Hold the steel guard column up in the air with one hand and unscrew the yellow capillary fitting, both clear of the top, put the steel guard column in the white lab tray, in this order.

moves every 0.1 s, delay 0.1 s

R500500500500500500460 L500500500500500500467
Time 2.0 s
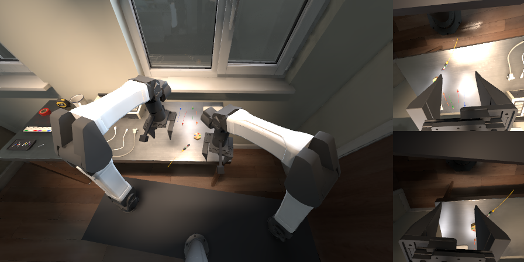C555 R520641310500600500401500513075 L458631334500600500401500514075

R495503506499504501500 L500497499503505500500
R488508514498509502500 L501493497509513500500
R482513522497514504500 L502489495515522500500
R479515527497516505500 L504485493520529500500
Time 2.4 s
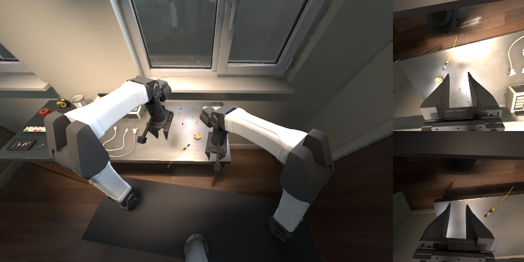C555 R518643313499600499402499519035 L459629333501600507403499523042

R477516529497518505500 L504483492522533500500
R476516529496518505500 L504482491524535501500
R476516528496518505500 L504482491524535501500
R476517529496518506500 L505481491524535501500
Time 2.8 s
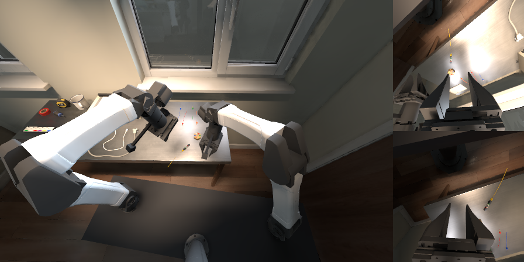C555 R509649324492600496409494540035 L460623330509594533421487560042

R476517529497518506500 L505481491524535500500
R476516529497518505500 L505481491524535500500
R476515529496518505500 L505482490524535500500
R476516530496518505500 L507481489524535501500
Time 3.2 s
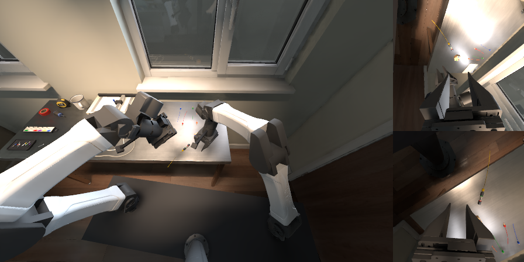C555 R501654334484599494421491560035 L462616326529581551453465581042

R478517528496517505500 L507481489524535500500
R479519527496516505500 L507481489524535500500
R480522525497514504500 L507481488524536500500
R483526522497511503500 L507481488524536500500
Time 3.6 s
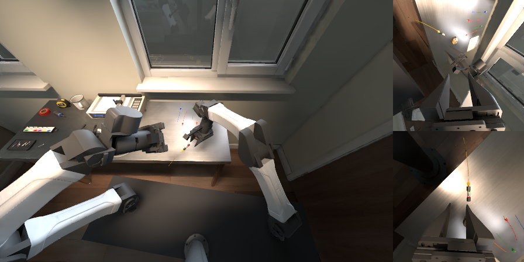C555 R492661345477597494436489576035 L465609322553564555491440579042

R486526517 L507481487524535500500
R490523511499503501500 L506482487523533500500
R494516506 L505484489520528499500
L504488490516523500500
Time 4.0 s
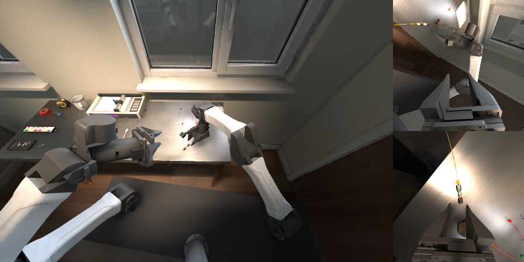C555 R488670350475597494442490581035 L467601317577548543523418552042

L503493493510516500500
hold
R499501500
L500500498
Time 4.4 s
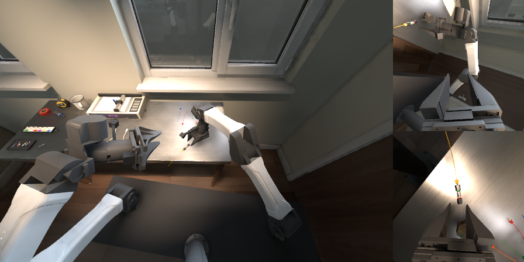C555 R487671351475597494442490580035 L468600316582545536529413541042

L500500498500501500500
hold
R499501500500501501496
R498506500
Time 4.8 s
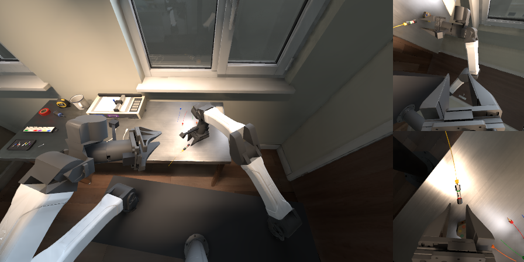C555 R487671351475597494442490581034 L467600316582545536529413541042

R495511500500502500500
R494514502500503500500
R494517502500503500500
R495515501
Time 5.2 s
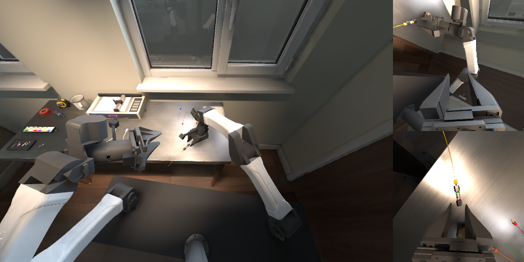C555 R486675351474597495444490582031 L467600316582545536529413541042

R496511501500502500500
R498508501
hold
R499504500500501500469
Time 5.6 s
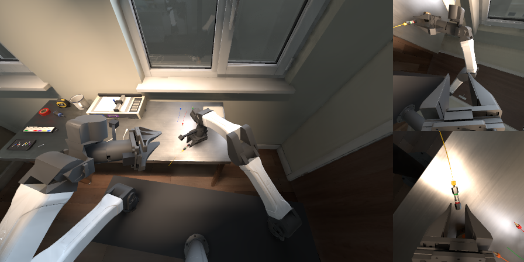C555 R485678351474596495445489583031 L467600316582545536529413541042

hold
hold
hold
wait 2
R499491504
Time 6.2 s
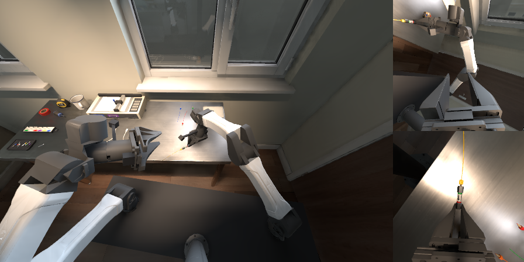C555 R485678350474596493445491583013 L467600316582545536529413541042

R500478504 L502501499501501500500
R504463502500501501500 L509506501506500502500
R510453499498502503500 L517512504512499503500
R518449494496503506500 L526517507519497504500
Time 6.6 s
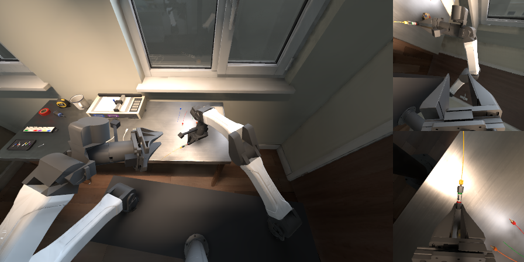C555 R486670351474596494446490583013 L469601316581544537531412537042

R527449491494504508500 L531519509523496505500
R532451487492505509500 L537522510527496505500
R532451485491505510500 L540524510529496505500
R533451485491505510500 L541526508528496506500
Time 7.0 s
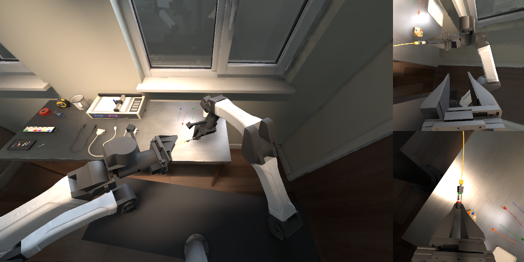C555 R496652348464593489451492587013 L482609319577536552536407510042

R533452486492505510500 L538524508526496506500
R532455487492504509500 L533521510521497505500
R529460486493504508500 L528516512515498503500
R524471483494503507500 L523511514509499502500
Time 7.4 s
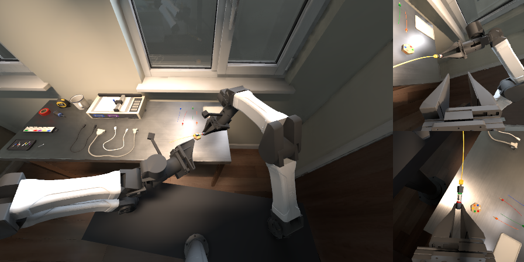C555 R508635343454587482458496591013 L496617323573523565543411484042

R518482481496502505500 L518507514
R511492482 L512504512
R506497486 L509501509
R502499492
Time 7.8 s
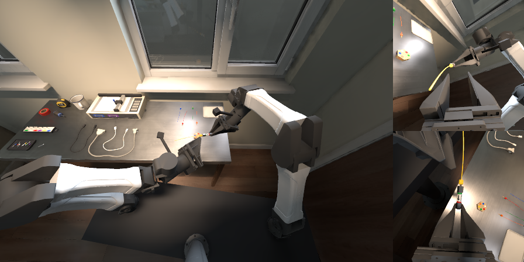C555 R515630337449584479460499592013 L502620328572521567544413480042

hold
hold
hold
L502506509500501497493
L503512516500502496500
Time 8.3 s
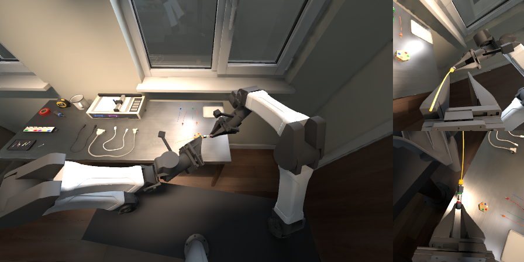C555 R515630336450584479460499592013 L502620328571521567544413480042

L507513516
L510508511500501498500
L509504506
hold
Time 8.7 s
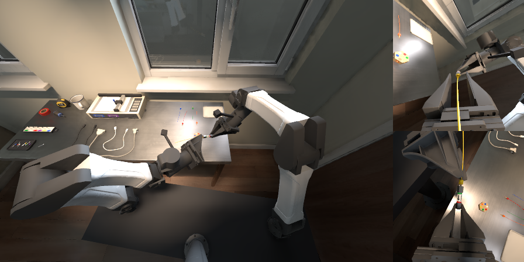C555 R515630336450584479460499592013 L504625334573519566541411480035

hold
hold
L504499499500501499485
L506500499500501499465
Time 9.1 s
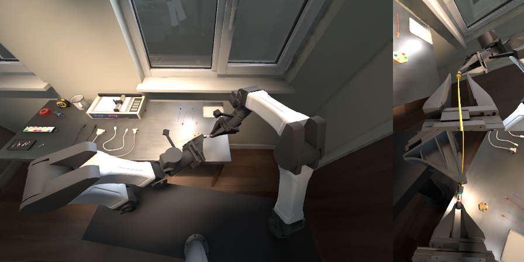C555 R515630336450584479460499592012 L505625334573519566541411480035

hold
L503500499
hold
R498497499501500503500 L502499499498500498500
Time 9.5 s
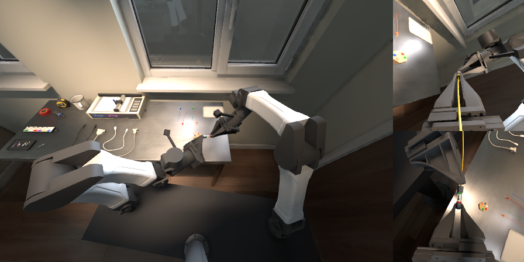C555 R516631336450584479460499592012 L506626334573519566541411480008

R498496499505502505500 L502500500486496493500
R497496500510503507500 L502500500472491488500
R496496500514505508500 L501501500459486482500
R495495499516505509500 L500502500453483480500
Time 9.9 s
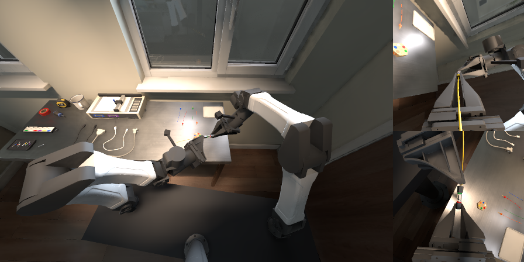C555 R516631336447584488463490593012 L506626334570527566533406503008

R496495498517505510500 L500502499450482478500
R496494497517505511500 L501503498449483478500
R496494496517505511500 L501503498449483478500
R496494496517505511500 L501503498449483478500
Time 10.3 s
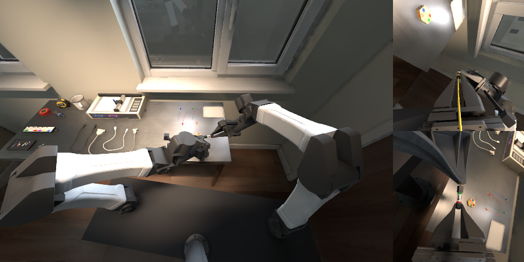C555 R516631337441580509471469591012 L506627335565546560505418557008

R495494496516504511500 L500504499449482478500
R495494496516504511500 L500504499449482479500
R495493495514503511500 L499502499455484482500
R496493494512502510500 L499501500463486485500
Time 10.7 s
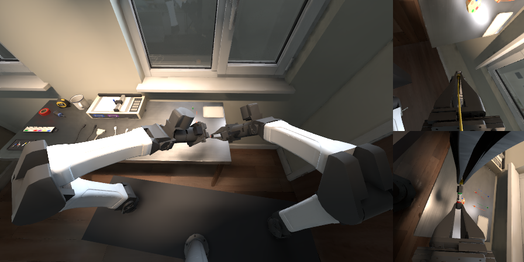C555 R516631337435568534484444581012 L506628334570561536469481593008

R496493495507500508500 L498501502477491491500
hold
R496495495500498504500
R496495495
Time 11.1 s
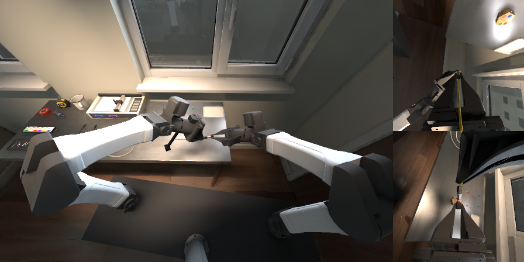C555 R516631337433561542489436576012 L506628333575561526460511591008

hold
R496495496500498504500 L498500503499498500500
R496495496504500505500 L498497499487493495500
R496495496509501507500 L497495494473489490500
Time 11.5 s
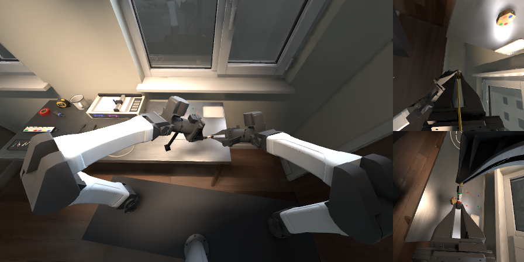C555 R516631337433561543490436576012 L506628333575561525460512591008

R497496497513503508500 L497495494461485485500
R498497498515505509500 L498496496454483481500
R499499499516506509500 L499497498451482479500
R501500499516507508500 L500497500451482479500
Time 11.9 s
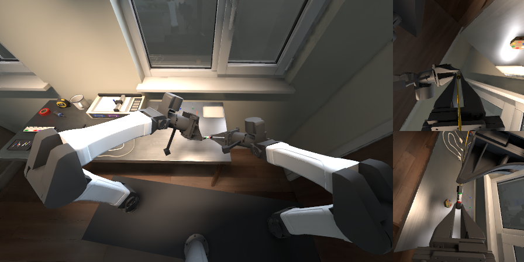C555 R515629337430547554498424565012 L505627331582556512451556567008

R501501499516507508500 L500498501451482479500
R501502500516507508500 L499498501451482479500
R501502500516507508500 L499498502451482479500
R502502499516507507500 L499498502452482479500
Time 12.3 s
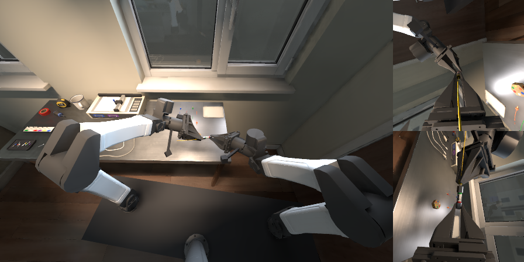C555 R514629337431526568511411545012 L506627331593536503464593506008

R502502499514506506500 L498498502456484481500
R502502499511505505500 L498498502464487485500
R502501500507504503500 L498498501477492490500
hold
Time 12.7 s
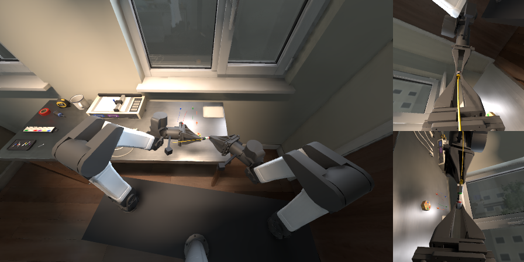C555 R514629336435506575522406527012 L506626331598516508491585449008

L498499502
hold
L498499502499499500516
hold
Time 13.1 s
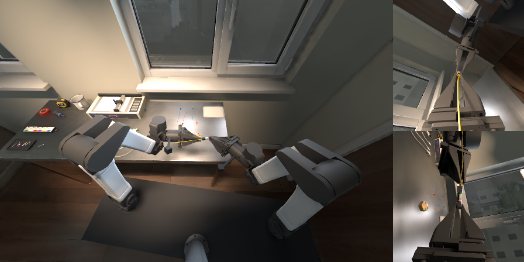C555 R514629336435503576523406524012 L506626331599512509495581441008

hold
hold
R501501501499500500500 L500500500502501501511
R501501501494498498500 L501502501516506507500
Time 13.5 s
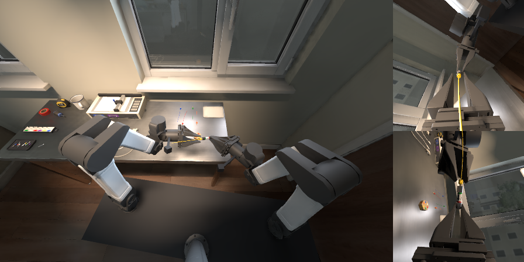C555 R514629336436504577523406524012 L506626331599513510496581441024

R501500501489496495500 L502503501534512514500
R500499501484494493500 L501502500548517519500
R500499500481493492500 L499500499555520523500
R500499499480492492500 L497499499557521524500
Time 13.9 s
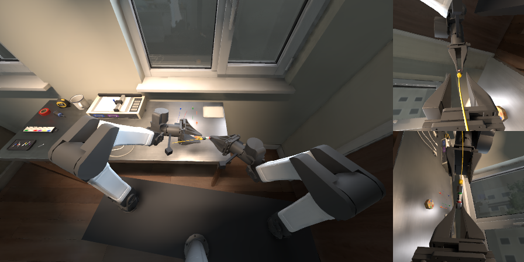C555 R515629337433520571515409540012 L506627332596528504473595484035

R500499499480492492500 L497499499559522525500
R500499499480492491500 L497499500560522525500
R500499499480492491500 L498499502560521525500
R500498499480492491500 L498498502559521525500
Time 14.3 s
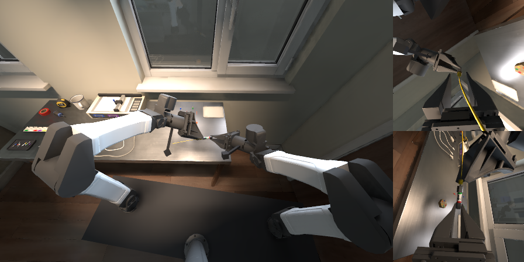C555 R515630336430542558503420560012 L505627331586551508453572552035

R500498499479492492500 L499498502559521525500
R499499499479492492500 L499498503559521524500
R499499499479492492500 L499499503560521525500
R500499499480492492500 L500498504560521524500
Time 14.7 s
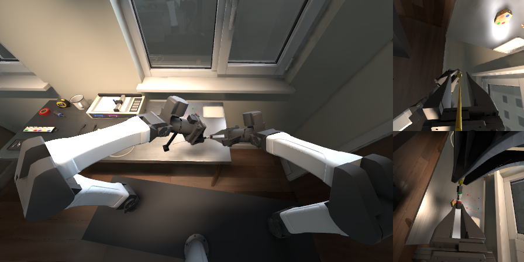C555 R515630336432563537488440579012 L505626332572562530463498593035

R500499499480492492500 L501497503559521524500
R500499499479491492500 L501496503559521524500
R499499499479492492500 L501496502559520524500
R500499498479492492500 L501497502560520524500
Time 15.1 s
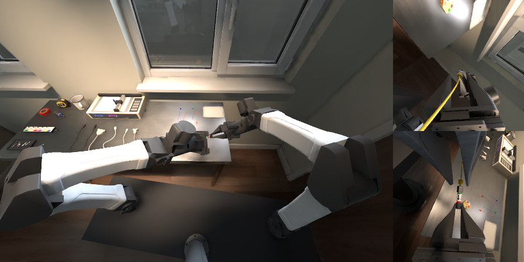C555 R515630336438577512473465590012 L505626333566550556499426567035

R500500499480493493500 L501497501558520523500
R500500499483493494500 L501498500548517519500
R500500499487495495500 L500497500536512514500
L500498500521507508500
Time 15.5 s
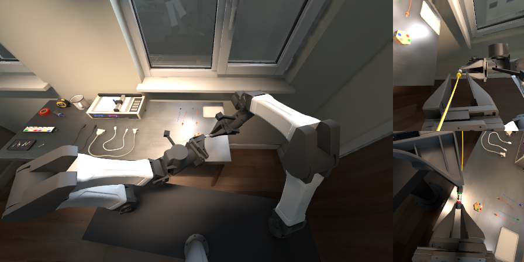C555 R515630336445583486463491592012 L506626334571525566535406499035

hold
hold
hold
L499500499501501500485
